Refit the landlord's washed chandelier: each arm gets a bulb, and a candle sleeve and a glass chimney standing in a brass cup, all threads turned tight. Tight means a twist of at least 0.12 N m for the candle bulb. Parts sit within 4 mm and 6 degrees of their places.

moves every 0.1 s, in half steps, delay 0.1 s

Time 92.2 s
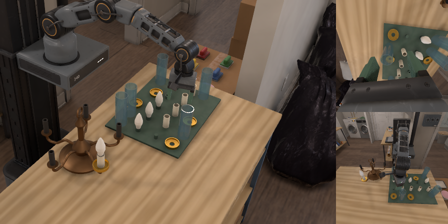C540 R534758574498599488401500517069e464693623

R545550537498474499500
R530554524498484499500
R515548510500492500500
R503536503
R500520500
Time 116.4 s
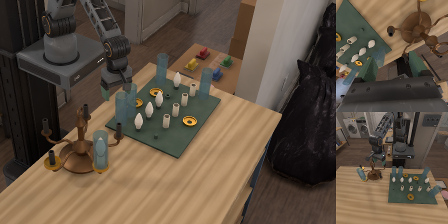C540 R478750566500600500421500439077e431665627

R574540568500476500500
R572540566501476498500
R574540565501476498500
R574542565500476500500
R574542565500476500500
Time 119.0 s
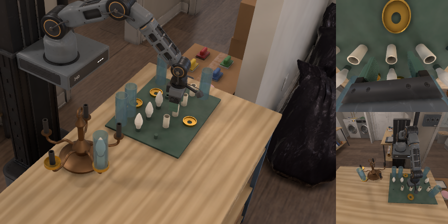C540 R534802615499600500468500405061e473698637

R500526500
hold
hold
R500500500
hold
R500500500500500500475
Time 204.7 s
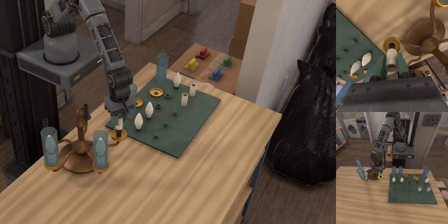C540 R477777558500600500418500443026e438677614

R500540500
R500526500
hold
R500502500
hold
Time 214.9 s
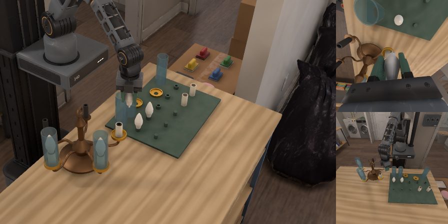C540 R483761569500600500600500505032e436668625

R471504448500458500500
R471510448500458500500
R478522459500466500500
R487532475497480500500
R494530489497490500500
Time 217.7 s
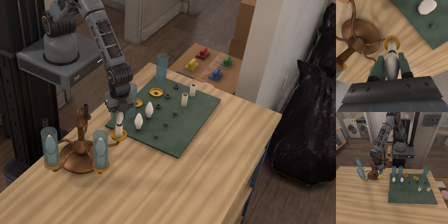C540 R477772558500600500592500539032e437675616

R500500500501588498500
R500502500501600498500
R500502500501600498500
R500502500501602498500
R500502500501602498500
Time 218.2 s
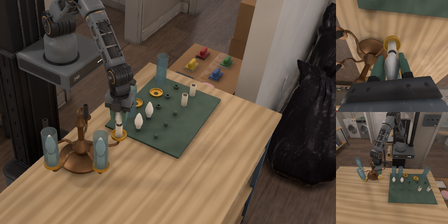C540 R477772558500600500591500459032e437675615

R500502500501602498500
R500502500500602500500
R500502500500602500500
R500502500501602498500
R500502500500602500500
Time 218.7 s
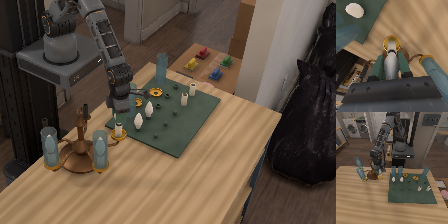C540 R477773557500600500526500403032e437675615

R498502499500602500500
R498502499501602498500
R500502500501602498500
R500502500501602498500
R500502500501600498500
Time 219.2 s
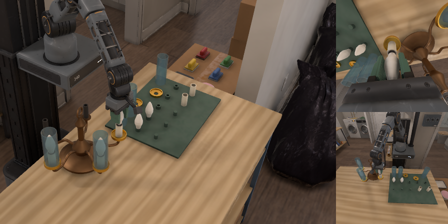C540 R477773557500600500427500432032e437675615

R500502500501600498500
R500502500501602498500
R499502502501602498500
R499502502501602498500
R500502500501602498500
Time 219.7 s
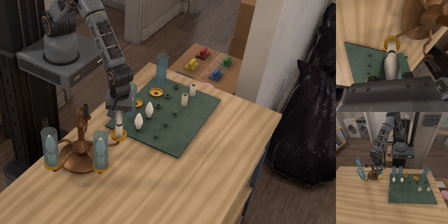C540 R477773557500600500403500522032e437675615

R500502500501602498500
R500502500500602497500
R500502500498602499500
R500502500500602500500
R500502500500602500500
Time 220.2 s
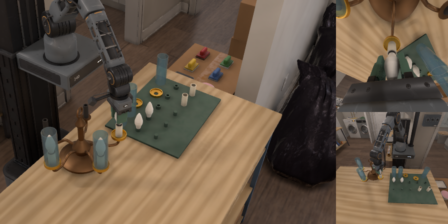C540 R477773557500600500465500594032e437675615

R500502500500602500500
R500502500500602500500
R500502500500602500500
R500502500500594500500
R500502500500558500500
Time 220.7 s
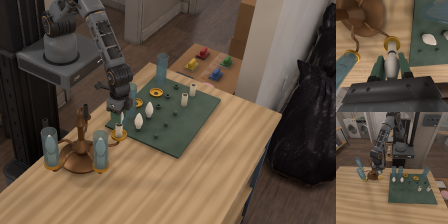C540 R477773557500600500558500581032e437675615

hold
hold
hold
R500502500500500500510
R500502500500500500508
hold
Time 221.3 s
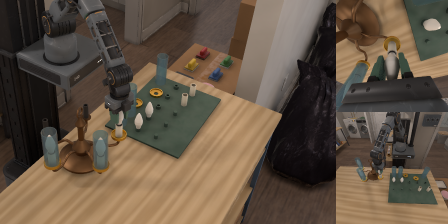C540 R477773558500600500571500570032e437675615

hold
hold
hold
R500498500500476500500
R501498498500434500500
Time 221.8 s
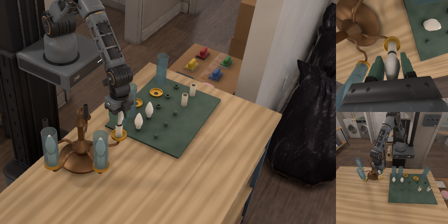C540 R477773558500600500569500572040e437675615

R501500498500406500500
R500500500500398500500
R500500500500398500500
R500500500500398500500
R500500500500398500500
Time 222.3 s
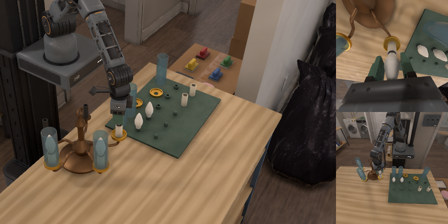C540 R477773557500600500486500599040e437675615

R500500500500398500500
R500500500500398500500
R500500500500398500500
R500500500500398500500
R500500500500396500500
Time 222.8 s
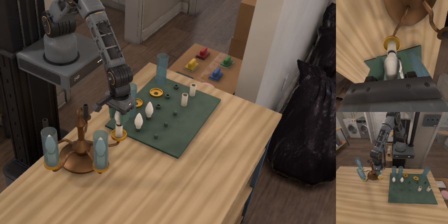C540 R477773557500600500410500543040e437675615

R500500500500396500500
R500500497500398500500
R500500497500398500500
R500500500500398500500
R500500503499398502500
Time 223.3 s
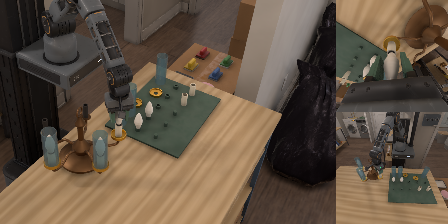C540 R477773557500600500415500448040e437675615

R500500500499398502500
R500500500500398500500
R500500500500398500500
R500500500500398500500
R500500500500398500500
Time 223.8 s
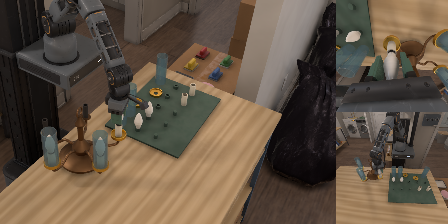C540 R477773557500600500496500400040e437675615

R500500500500398500500
R500500500500398500500
R500500500500398500500
R500500500500398500500
R500500500498398499500
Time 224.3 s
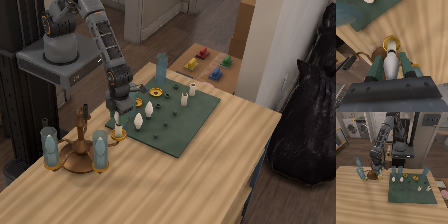C540 R477773557500600500581500442040e437675615

R500500500498398499500
R500498500499398502500
R500498500499398502500
R500500500500420500500
R500500500500462500500
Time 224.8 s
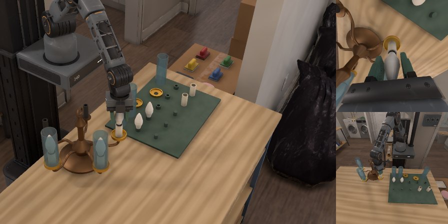C540 R477773557500600500594500534040e437675615

hold
R500500500
hold
R500500500500500500488
R500500500
hold
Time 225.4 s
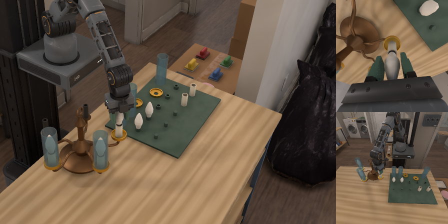C540 R477773557500600500590500543040e437675615

hold
hold
hold
R500500500500524500500
R500500500500566500500
R500500500501594498500
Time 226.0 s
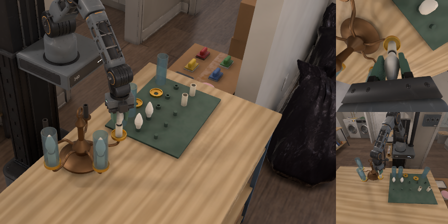C540 R477773557500600500596500529032e437675615

R500500500501602498500
R500500500500602500500
R500500500500602500500
R500500500501602498500
R500500500501604498500
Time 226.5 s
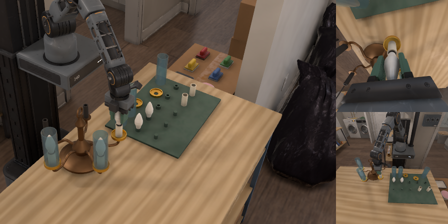C540 R477773557500600500583500445032e438675615

R500500500500604500500
R500500500500602500500
R500500500500602500500
R501500498500602500500
R501500498500602500500
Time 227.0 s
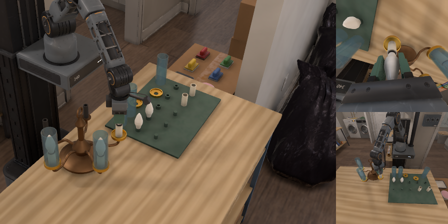C540 R477773557500600500499500400032e437675615

R501500498500602500500
R501500498500602500500
R501500498498604499500
R500500497498604499500
R500500497500602500500
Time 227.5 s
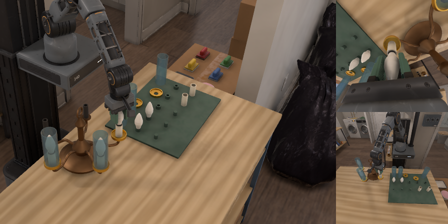C540 R477773557500600500416500446032e438675615

R500500497500602500500
R500500497501602498500
R500500497501602498500
R500500497500602500500
R500500497498602499500
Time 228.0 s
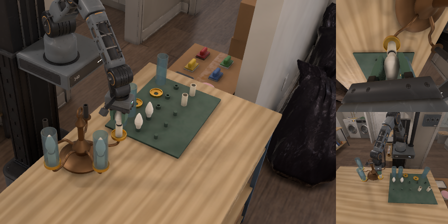C540 R477774557500600501413500549032e438676615

R498500499498604499500
R498500499500604500500
R498500499500602500500
R498500499500602500500
R498500499500602500500
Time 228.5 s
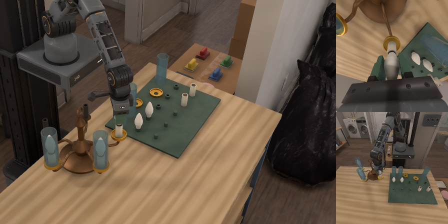C540 R477774557500600500494500600032e438676615

R498500499500602500500
R498500499500602500500
R498500499500580500500
R498500499500538500500
hold
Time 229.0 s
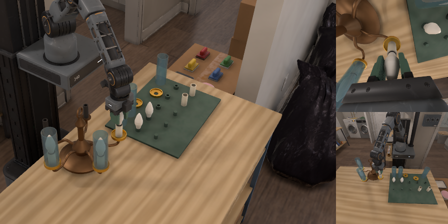C540 R477774557500600500571500571032e438676615

hold
R498500499500500500510
R498500499500500500508
hold
hold
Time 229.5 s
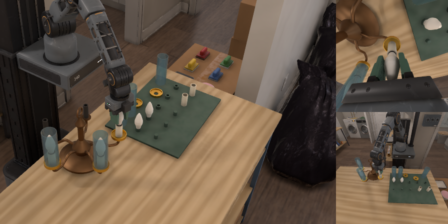C540 R477774557500600500572500570037e438676615

R500500500500490500500
R502500501500454500500
R502500501500416500500
R500500500500400500500
R500500500500398500500
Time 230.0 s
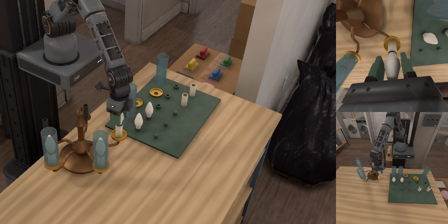C540 R477774557500600500526500597040e438676615

R500500500500398500500
R500500500500398500500
R500500500500398500500
R500500500500398500500
R500500500500398500500
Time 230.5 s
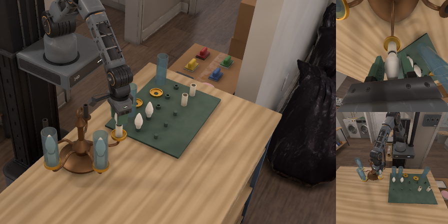C540 R477774557500600500441500581040e438676615

R500500500500398500500
R500500500500398500500
R500500500500398500500
R500500500500398500500
R500500500500396500500
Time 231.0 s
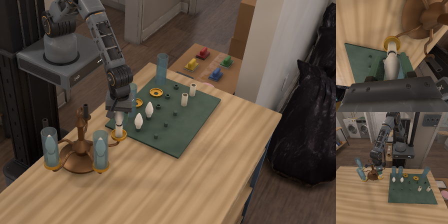C540 R477774557500600500400500496040e438676615

R500500500500396500500
R500500500500398500500
R500500500497398500500
R500500500497398500500
R500500503500398500500
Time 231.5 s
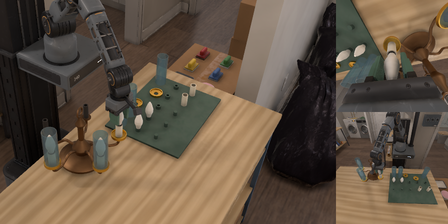C540 R477774557500600499449500414040e438676615

R500500500502398501500
R500500500500398500500
R500500500500398500500
R500500500499398502500
R500500500499398502500
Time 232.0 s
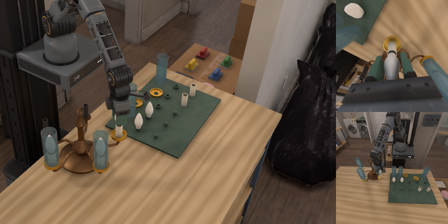C540 R477774557500600500553500415040e438676615

R500500500500398500500
R500498500500396500500
R500500500500396500500
R500500500500398500500
R500500500500398500500
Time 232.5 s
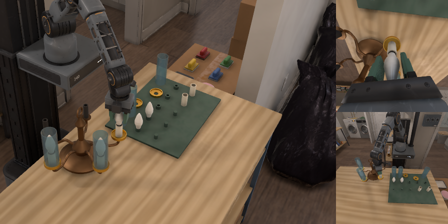C540 R477774557500600500600500498040e438676615

R500500500500406500500
R500500500500442500500
R500500500500480500500
hold
hold
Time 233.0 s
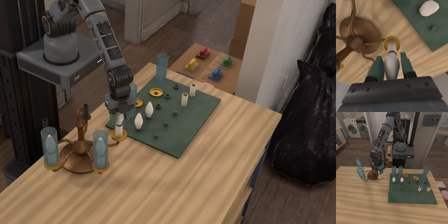C540 R477774557500600500590500543040e438676615

R500500500500502500488
hold
hold
hold
hold
hold
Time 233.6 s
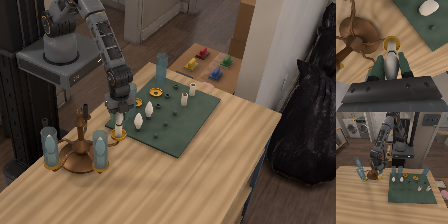C540 R477774557500600500591500542033e438676615

R500500500500506500500
R500500500500542500500
R500500500500582500500
R500500500500600500500
R500500500500602500500
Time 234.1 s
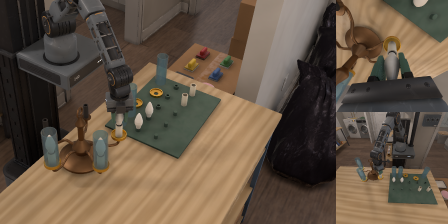C540 R477774557500600500599500511032e438676615

R500500500500602500500
R500500500500598500500
R500500500500574500500
R500500500500548500500
R500500500500536500500
